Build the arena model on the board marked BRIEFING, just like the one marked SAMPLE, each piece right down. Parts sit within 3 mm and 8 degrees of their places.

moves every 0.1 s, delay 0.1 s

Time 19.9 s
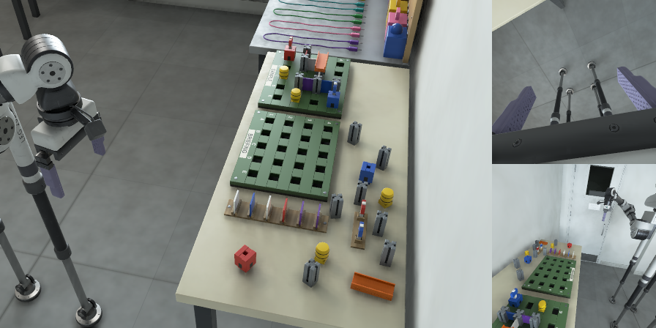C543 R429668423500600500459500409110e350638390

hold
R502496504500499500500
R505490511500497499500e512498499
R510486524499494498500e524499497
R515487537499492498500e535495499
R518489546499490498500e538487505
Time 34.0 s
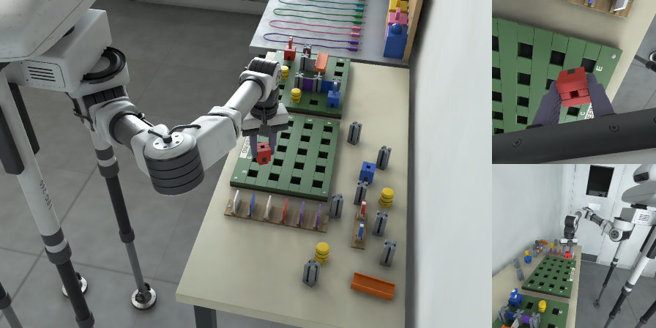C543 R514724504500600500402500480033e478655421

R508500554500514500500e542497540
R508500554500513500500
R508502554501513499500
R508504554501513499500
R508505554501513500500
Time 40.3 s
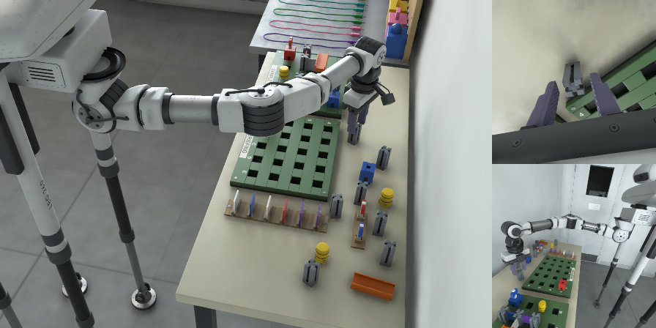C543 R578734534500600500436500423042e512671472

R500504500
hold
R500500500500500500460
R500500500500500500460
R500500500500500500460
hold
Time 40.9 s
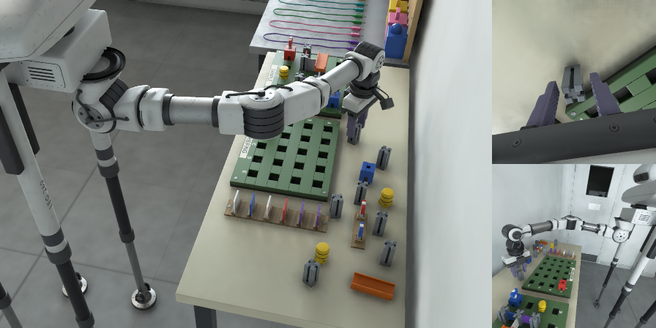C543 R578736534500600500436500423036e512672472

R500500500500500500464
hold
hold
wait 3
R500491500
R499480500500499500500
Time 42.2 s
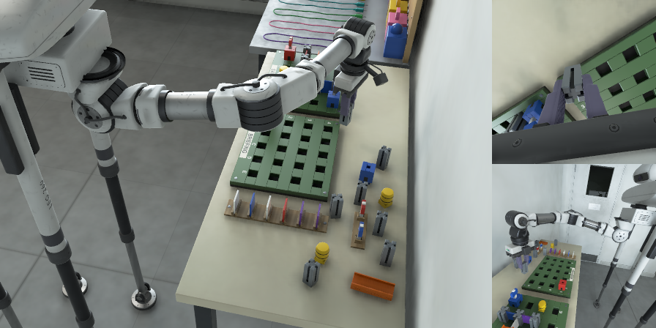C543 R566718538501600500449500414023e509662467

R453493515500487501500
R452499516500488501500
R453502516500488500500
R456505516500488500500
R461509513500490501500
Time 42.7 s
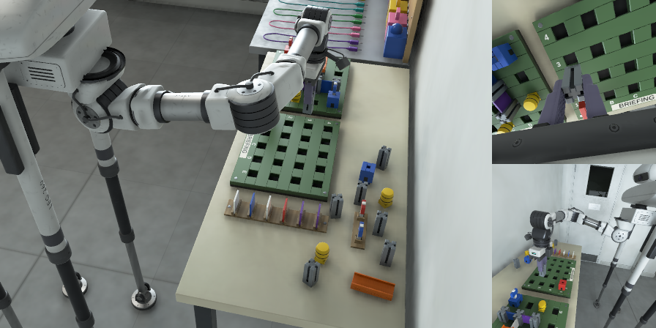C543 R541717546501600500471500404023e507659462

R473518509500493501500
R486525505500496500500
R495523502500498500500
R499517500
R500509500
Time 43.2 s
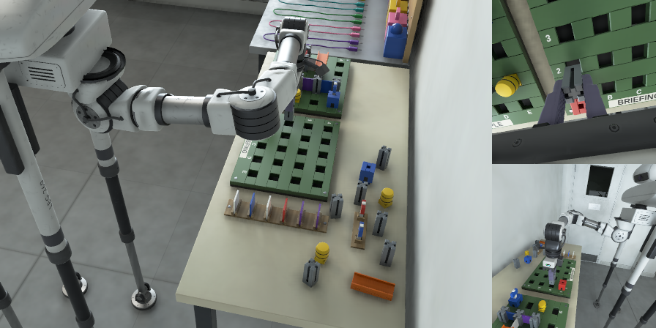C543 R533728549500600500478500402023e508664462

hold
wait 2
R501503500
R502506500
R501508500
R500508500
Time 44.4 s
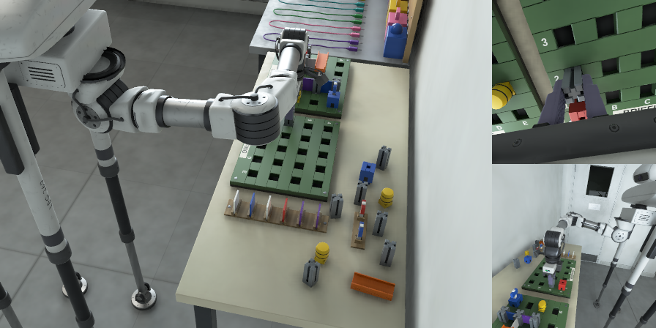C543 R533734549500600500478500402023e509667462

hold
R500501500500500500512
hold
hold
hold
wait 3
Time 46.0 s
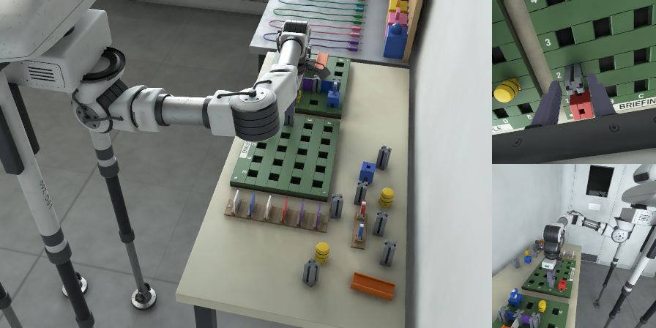C543 R536725547501600500476500403035e508663461

R534484477500506501500
R541491473500507500500
R543496472500506500500
R543498471500506500500
R542500471500507500500
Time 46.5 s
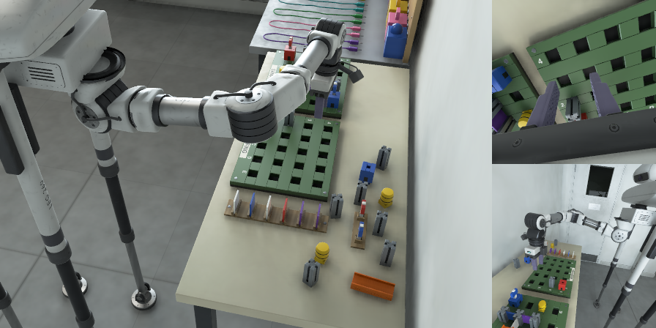C543 R557720533499600500465500406042e507662458

R542501471500507499500
R543501471500507499500
R543501472499507499500
R543503472499506500500
R541505473500506500500
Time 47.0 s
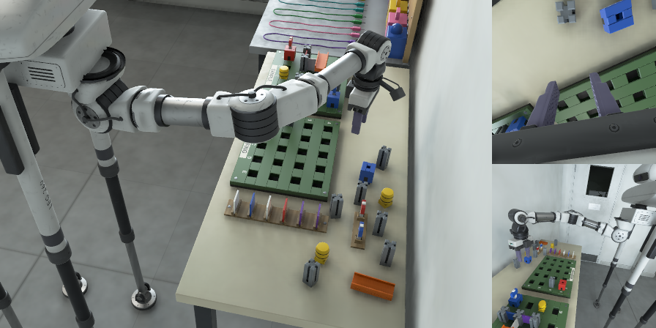C543 R581721517499600500453499412042e509665463

R537506475500506499500
R529507481500505499500
R517509489
R508509496
hold
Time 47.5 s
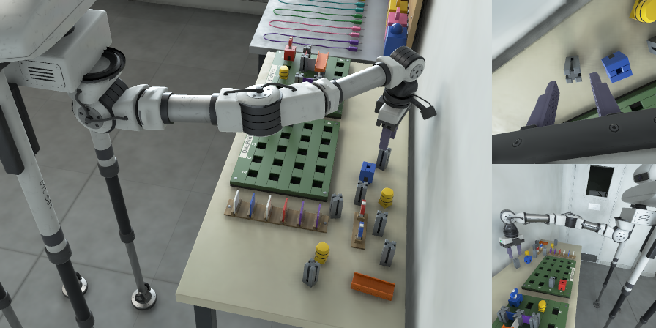C543 R593725509499600500447500415042e511669471

hold
hold
hold
R500508500500504500500
R499517501500506500500
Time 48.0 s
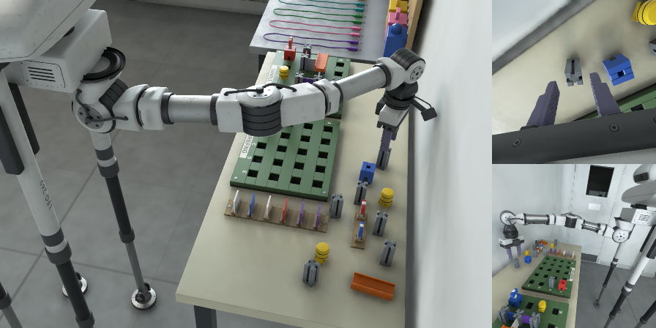C543 R594727509500600500446500416042e512669471

R499521501500505500500
R500520501
R500515501
R500509500
hold
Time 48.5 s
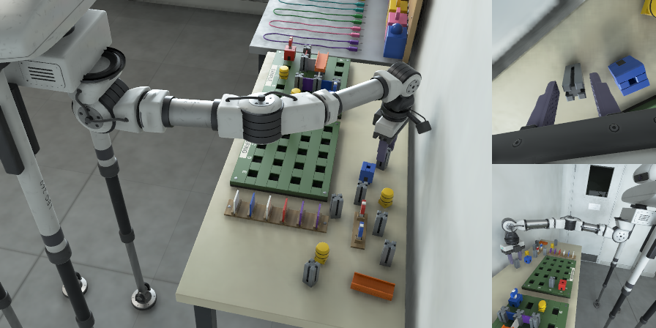C543 R593736509500600500442500419042e512674470

hold
R500500500500500500460
R500501500500500500460
R500501500500500500460
R500500500500500500463
hold
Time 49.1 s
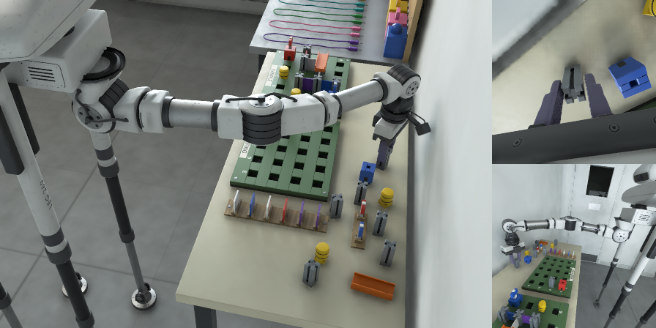C543 R593736509500600500442500419023e512674470

hold
hold
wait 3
R500489500
R497478501
R486474507500496500500
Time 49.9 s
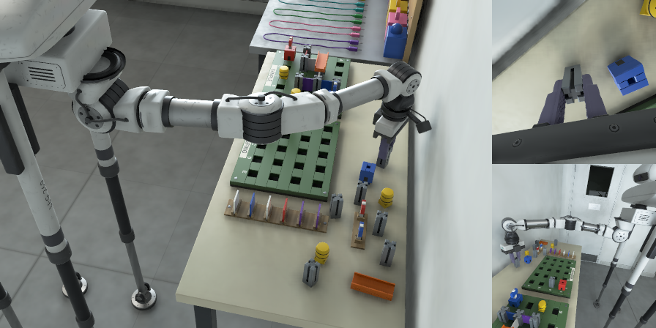C543 R593731509500600500442500419023e511671470

R474476513500492500500
R462482518500490500500
R454489521500490500500
R451495523500489501500
R451498523500489501500
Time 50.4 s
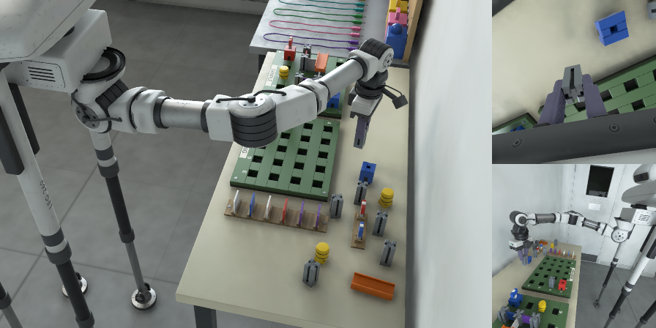C543 R573723519501600500457500410023e507665457

R450501524500489501500
R451503523500489501500
R455506522500490501500
R460508520500491501500
R474511513500494501500
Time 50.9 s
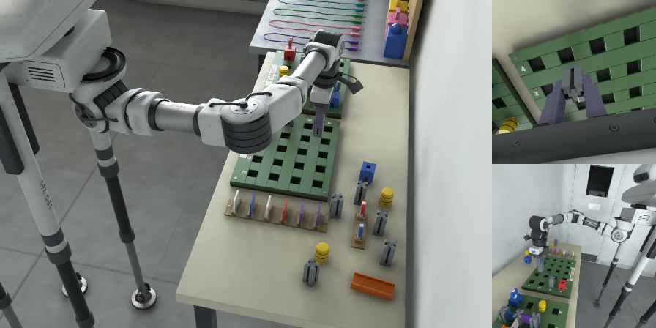C543 R548725531500600499475499403023e504663452

R487512506500497501500
R496508502
hold
hold
hold
R500503501
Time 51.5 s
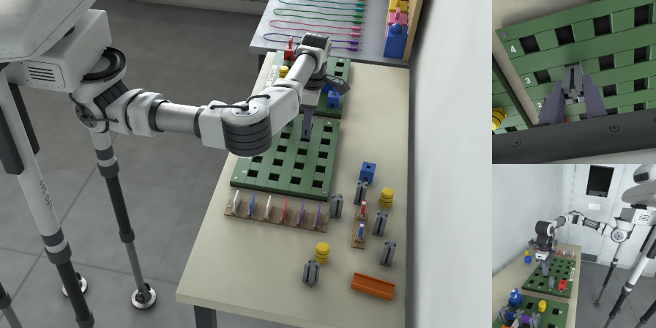C543 R544728532499600499478499402023e504665452

R500507501
R500508500
R500508500
R500507500
R500507500
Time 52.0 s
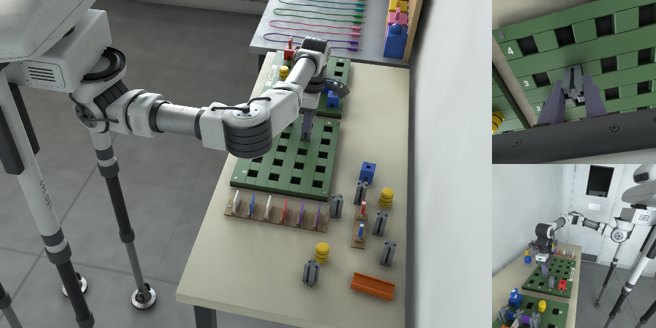C543 R544732532499600499478499402023e505667452

R500506500
R500504500
R500502500
hold
hold
R500501500500500500512
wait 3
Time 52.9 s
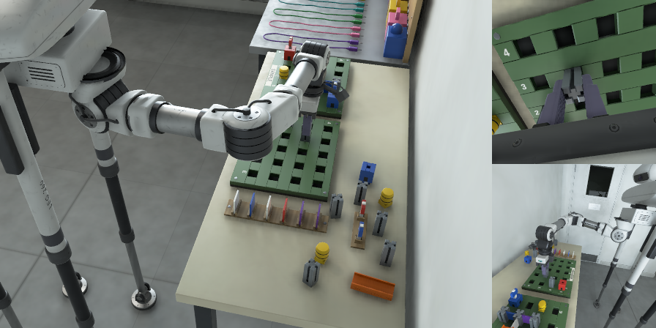C543 R544734532499600499478499402023e505667452

hold
hold
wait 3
R500499500
R500493500
R500484500
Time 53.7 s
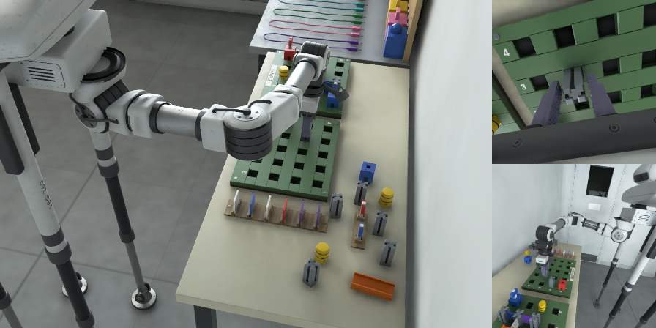C543 R544733532499600499478499402035e505667452

R504477495
R512476487500501500500
R523480477500503500517
R531486468500504500500
R536492463500504500500
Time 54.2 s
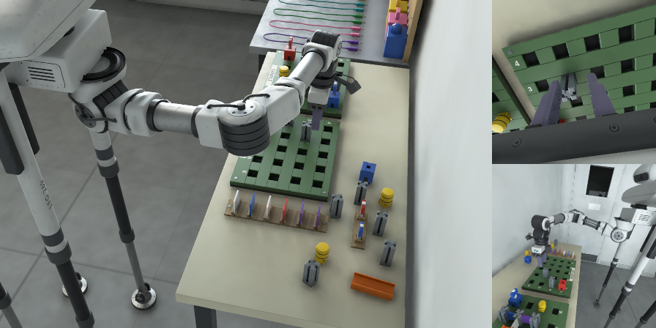C543 R553722523500600499474499403042e502662449

R538497462500504500500
R538501462500504500500
R538503462500504499500
R536507464500504499500
R533512467500503500500
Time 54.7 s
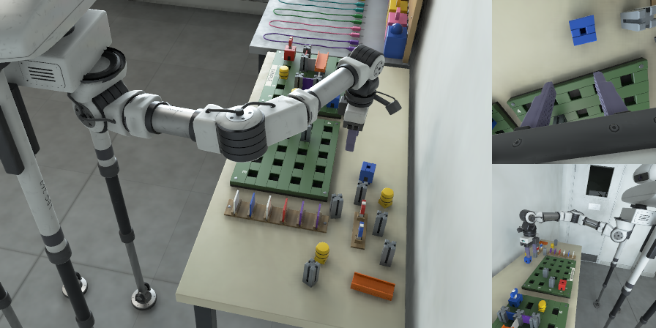C543 R574723503499600500467500406052e502665447

R525515475500502500500
R514515486499502499500
R505511495
R501505499
hold
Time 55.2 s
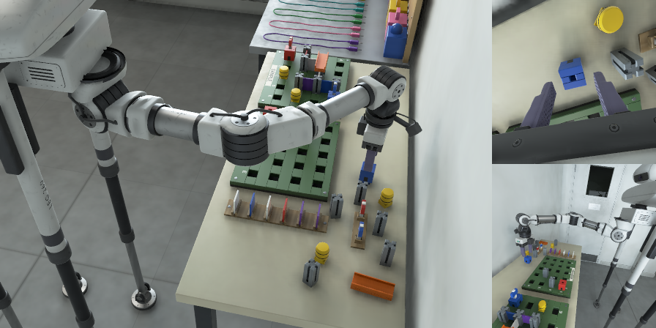C543 R581729495500600499465499406052e504669449

hold
R500508501501499500500
R500516502501497500500
R500520502
R500519501
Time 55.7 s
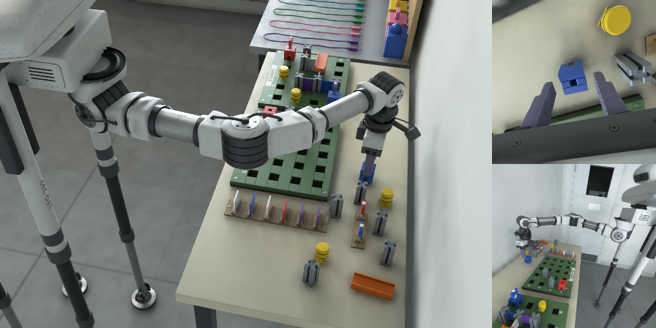C543 R581735496500600500467500406052e504672449

R500514500
R500509500
hold
hold
R500500500500500500460
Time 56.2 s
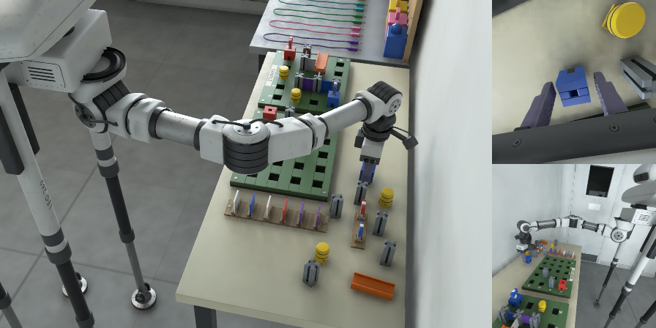C543 R581739496500600500467500406052e504674449

R500500500500500500460
R500501500500500500460
R500501500500500500460
R500500500500500500466
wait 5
R500491500
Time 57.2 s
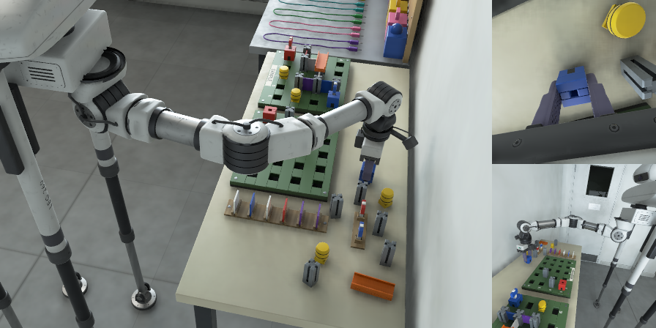C543 R581739496500600500467500406033e504674449

R500483500500501500500
R498480500500506500500
R495482499500512500500
R490485497500518500500
R485487496500523500500
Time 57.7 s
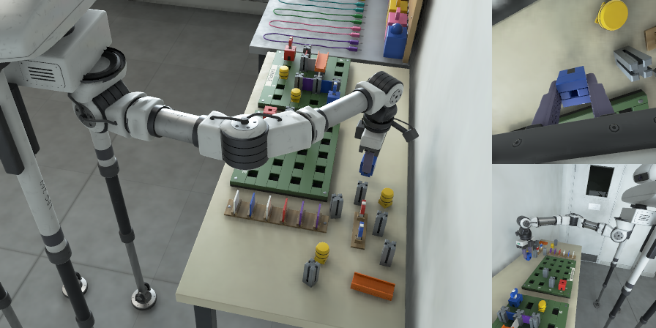C543 R579731496500600500456500410033e502669446

R479489495500528500500
R475492494500531501500
R473495493500532501500
R472497493500532500500
R472499494500533500500
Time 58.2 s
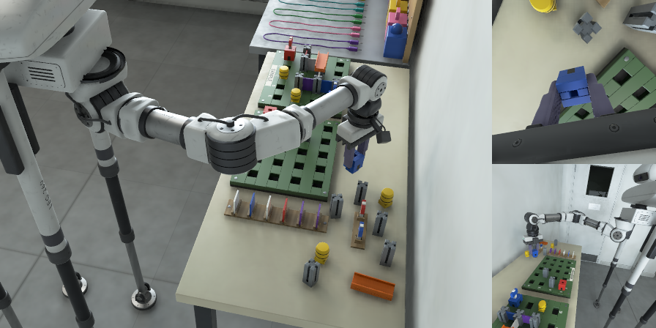C543 R567726492500600499415500447033e495664436

R473501494501533500500
R473503494500532501500e484498482
R474505493500530501500
R479506495500526500500
R484508496500522500500
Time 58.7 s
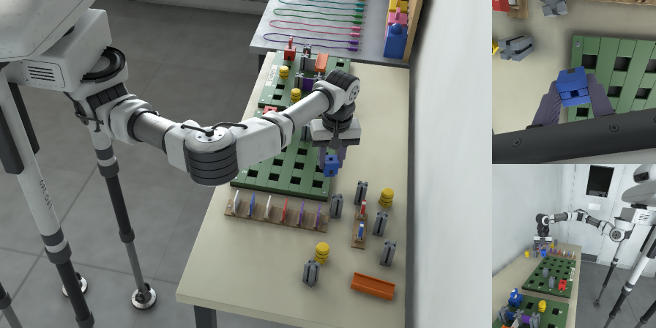C543 R552728489500600500400500502033e486662427

R490509498500515500500
R495510498500508501500
hold
R500502500500501500500
hold
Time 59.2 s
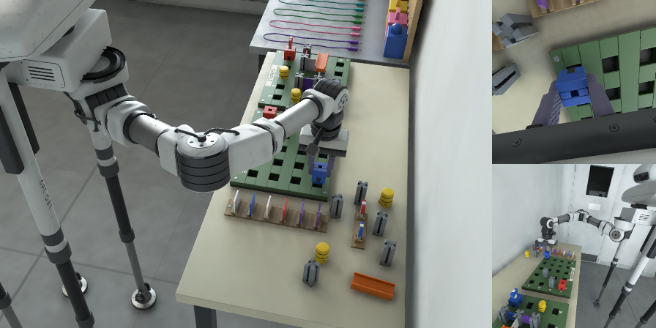C543 R548732488499600499402499522033e485662425

hold
R500503500
R499505500
R499507500
R499507500
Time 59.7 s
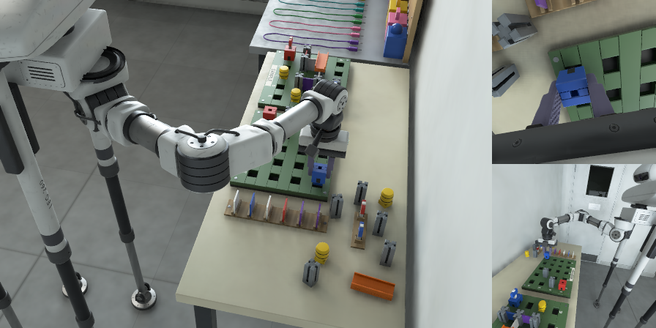C543 R548733488500600499402500522033e485663425

R500508500
R500507500
R500506500
R500504500
hold
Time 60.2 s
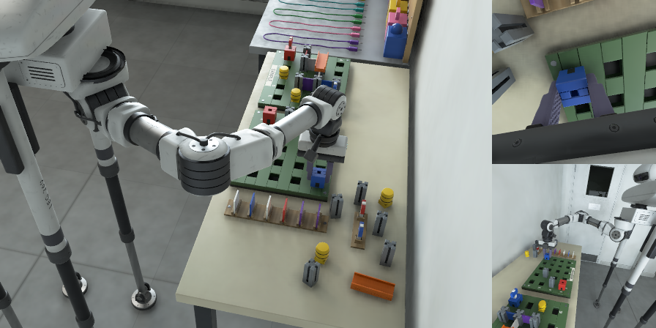C543 R548737488499600499402500522033e485665425

hold
R500501500500500500512
hold
R500500500
hold
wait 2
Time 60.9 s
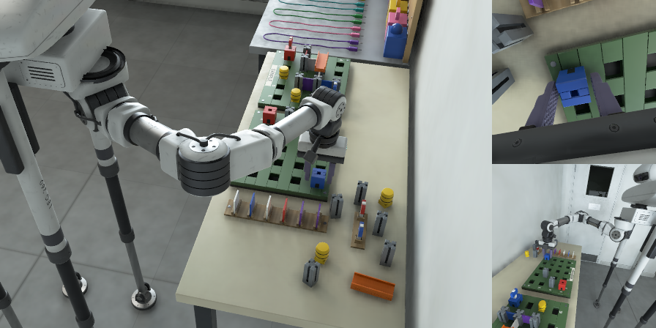C543 R548737488500600499402500522045e485665425

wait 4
R500498500
R500490500
R500480499500499500500
R503470493500496500500
R506466484500492500497
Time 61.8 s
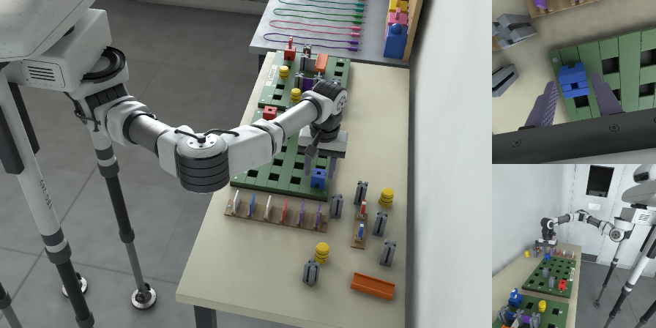C543 R549729487500600499402500519045e484661425

R510473472500490500500
R514484463500489500500
R515497460500489500500
R514507465500491500500
R509512477500494500500
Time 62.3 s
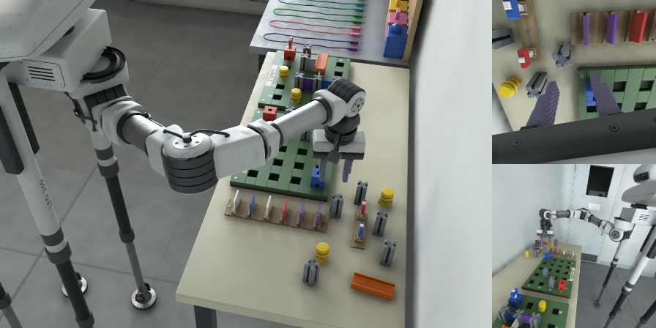C543 R555722469500600500400500500042e479661421

R504511489500496500500
R501507497
hold
hold
R500500500
R501502500
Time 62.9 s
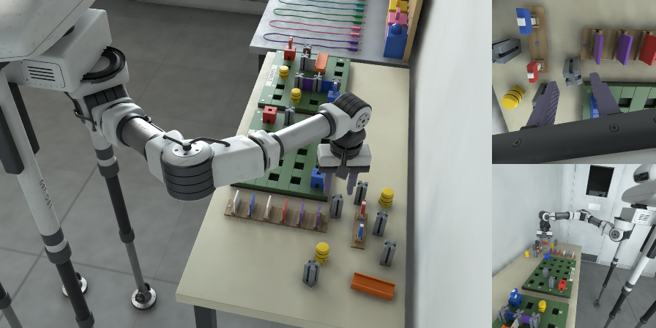C543 R556726466500600500400500497042e479662420

R501509500499499500500
R501516500499498500500
R501519500500498500500
R501519500
R500515500
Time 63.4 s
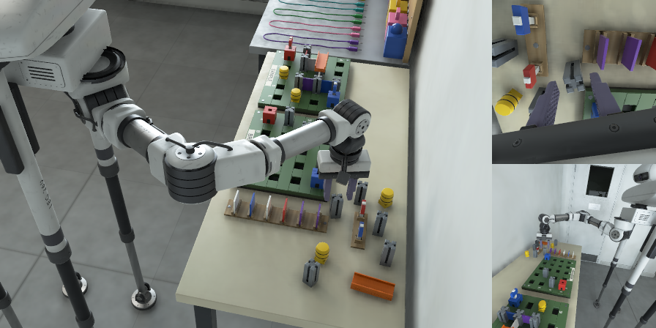C543 R557732466500600499400499494042e480666420

R500509500
R500505500
R500502500
hold
R500499500500500500460
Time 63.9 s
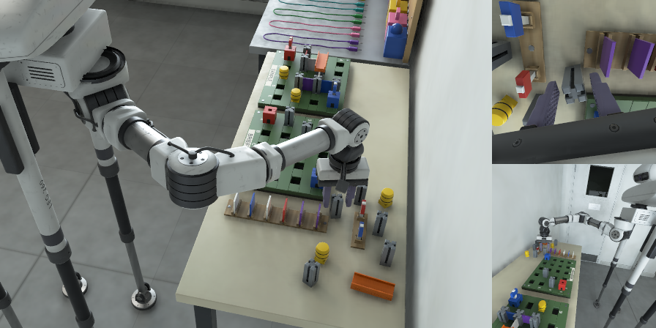C543 R557736466500600500400500494042e480667420

R500500500500500500460
R500500500500500500460
R500501500500500500464
hold
hold
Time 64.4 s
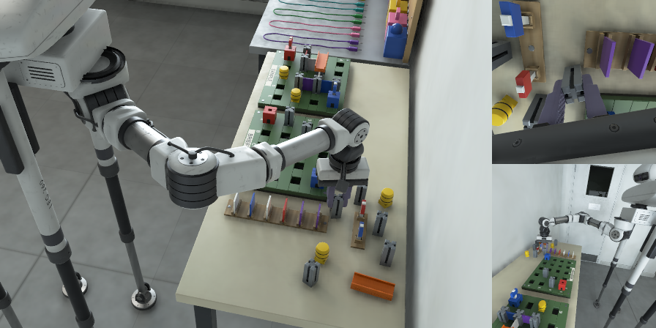C543 R557736466500600500400500494023e480667420

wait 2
R500489500
R499477501
R495465508500503500500
R491459517500506500500
R486464528500507500500
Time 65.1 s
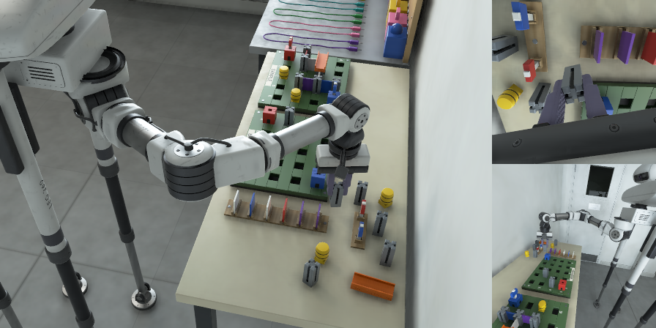C543 R555723470500600499400500499023e479660421

R481474538500507500500
R478485543500507500500
R477494546500507500500
R477505546500507501500
R478514543501508501500
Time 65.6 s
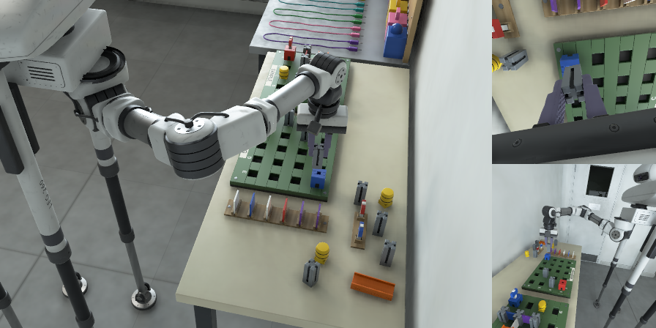C543 R544716493500600499401500512023e483653426

R482523536501507500500
R486528528500506500500
R492525516500504500500
R498518506501502500500
R500509501
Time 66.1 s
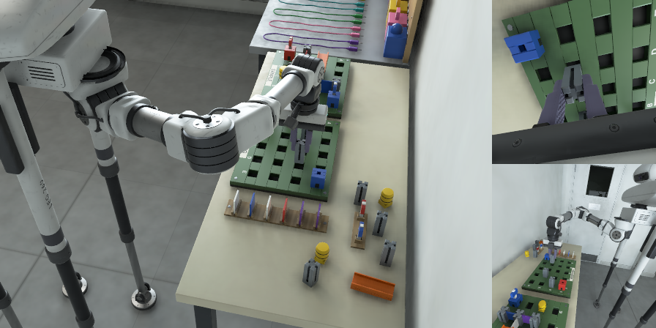C543 R537728505500600499402500522023e488657430

hold
hold
R500503499
R501506499
R501507499
R500507500
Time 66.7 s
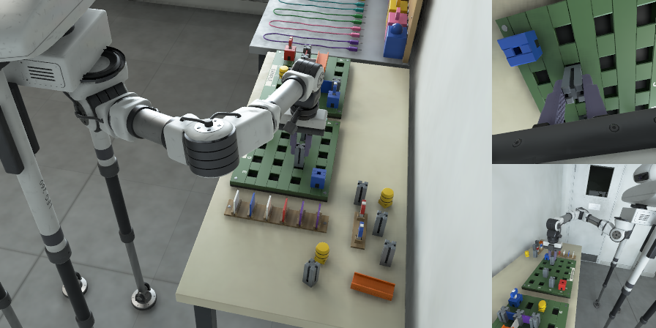C543 R537730505500600500402500522023e489659430

R500507500
R500507500
R500506500
R500504500
R500502500
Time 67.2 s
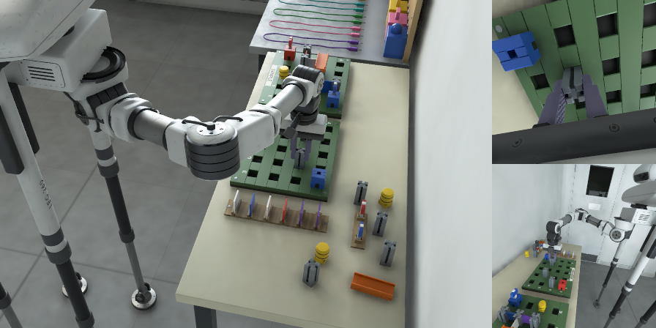C543 R537734505500600500402500522023e489660430

hold
hold
R500501500500500500512
hold
hold
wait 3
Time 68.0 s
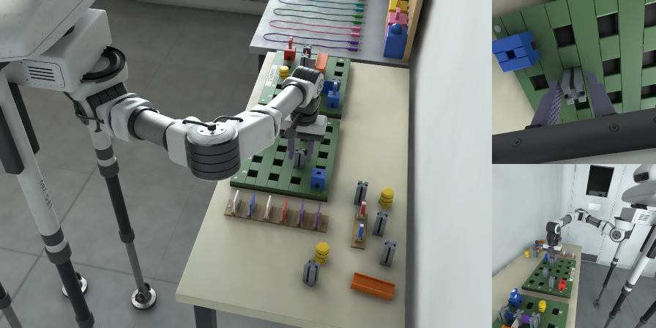C543 R537734505500600500402500522035e489660430

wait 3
R500499500
R500493500
R500484500
R503477494
R508475485500501500500
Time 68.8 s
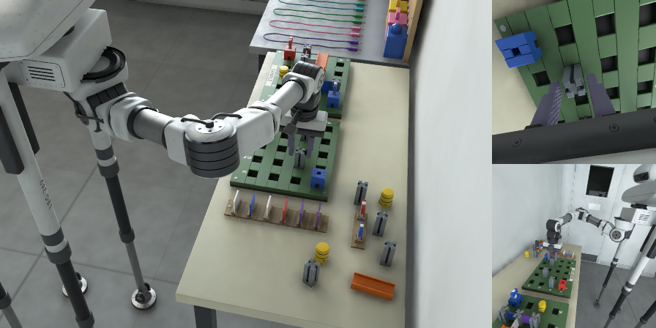C543 R538728504500600500402500522035e488657430

R515478474500501500507
R522485463500501500500
R525491457500501500500
R526496455500502500500
R527498455
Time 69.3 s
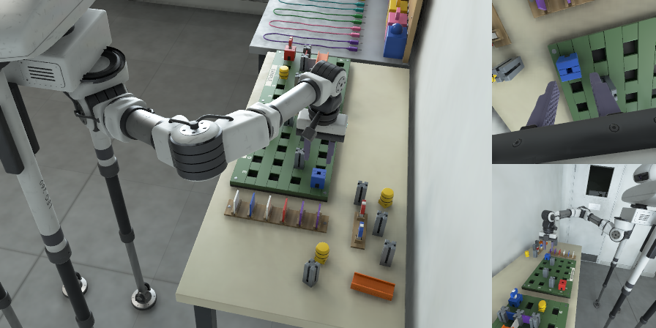C543 R549721484500600500403500524042e482656424

R527500455499501500500
R526500454499501500500
R526500454
R527500455500502499500
R527501456
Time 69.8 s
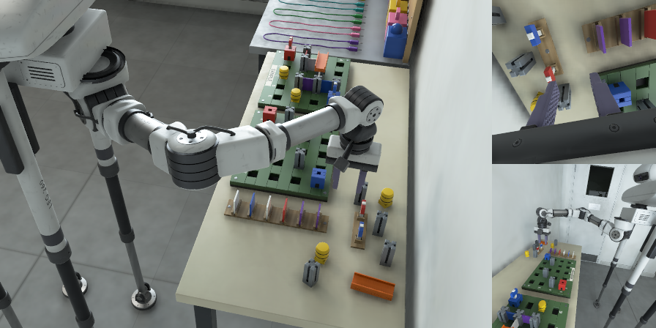C543 R564721460499600500404500526042e482659423

R527502455500501500500
R527503455500501500500
R526505457
R523506460499501499500
R518507469
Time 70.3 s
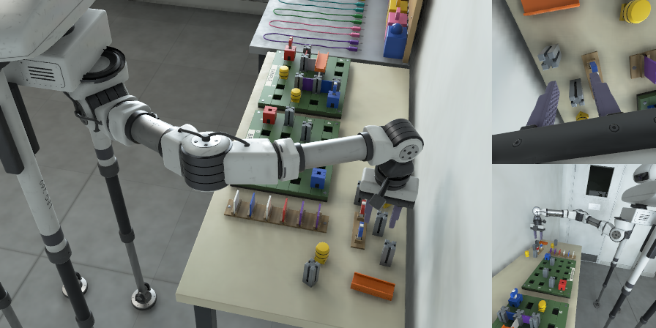C543 R578723436499600500404499528042e488664428

R511509482499501499500
R506508493
hold
R501500500500500500500
R500500500
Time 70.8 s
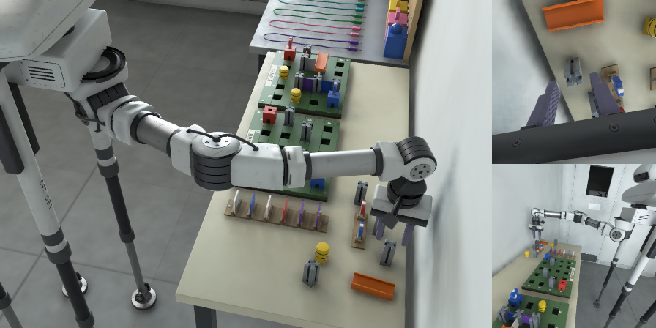C543 R581726431500600500404500529042e491666430

hold
R500504500
R501512500500499500500
R501519501
R501521501500499500500
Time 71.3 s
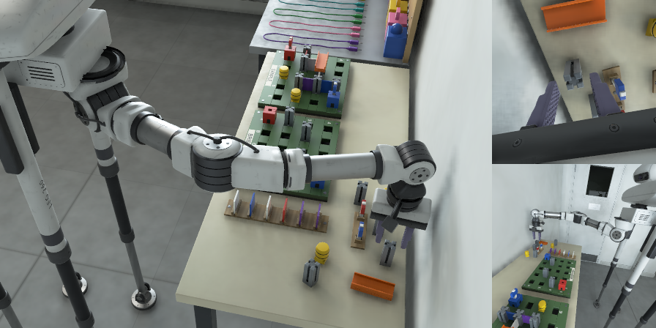C543 R581730431500600500404500528042e491669430

R500518500
R500512500
R500507500
hold
hold
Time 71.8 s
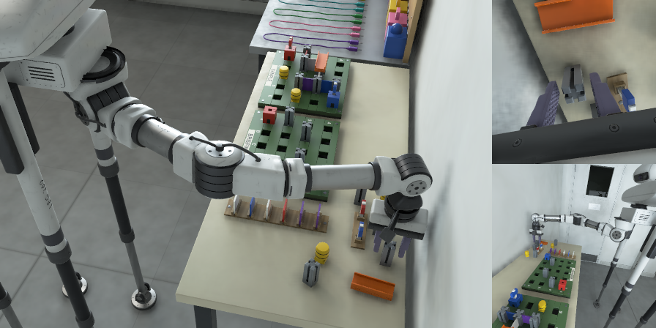C543 R581736431500600500404500527042e491672430

R500499500500500500460
R500500500500500500460
R500500500500500500460
R500500500500500500461
R500500500
hold
